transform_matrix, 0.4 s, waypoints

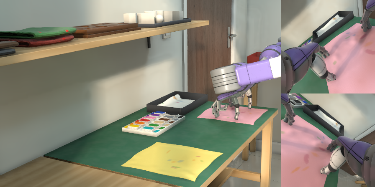R 449 -121 17, 2 0 -100, 100 2 2, 72, tips 15 3 125, 24 90 125, 6 90 126, -10 40 66. L 443 75 17, 2 0 -100, -100 -2 -2, 71, tips 15 -4 124, 24 -90 125, 6 -90 125, -10 -40 66. Base. Camera -202 1750 544, 53 -82 -23, -84 -54 -3
right matrix: -0.020 1.000 0.022 0.449 1.000 0.020 -0.004 -0.121 -0.004 0.021 -1.000 0.017; gripper: 0.072; thumb: 0.015 0.003 0.125; index: 0.024 0.090 0.125; middle: 0.006 0.090 0.126; ring: -0.010 0.040 0.066
left matrix: 0.025 -0.999 0.020 0.443 -1.000 -0.025 -0.002 0.075 0.003 -0.020 -1.000 0.017; gripper: 0.071; thumb: 0.015 -0.004 0.124; index: 0.024 -0.090 0.125; middle: 0.006 -0.090 0.125; ring: -0.010 -0.040 0.066
base: 0.000 0.000 0.000

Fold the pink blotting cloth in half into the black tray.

right matrix: -0.005 1.000 0.028 0.449 1.000 0.005 -0.003 -0.120 -0.003 0.028 -1.000 0.013; gripper: 0.069; thumb: 0.015 0.005 0.124; index: 0.024 0.087 0.125; middle: 0.006 0.087 0.126
left matrix: 0.025 -0.999 0.021 0.443 -1.000 -0.025 -0.003 0.075 0.003 -0.021 -1.000 0.013; gripper: 0.067; thumb: 0.015 -0.009 0.125; index: 0.023 -0.087 0.125; middle: 0.006 -0.087 0.125; ring: -0.010 -0.041 0.066
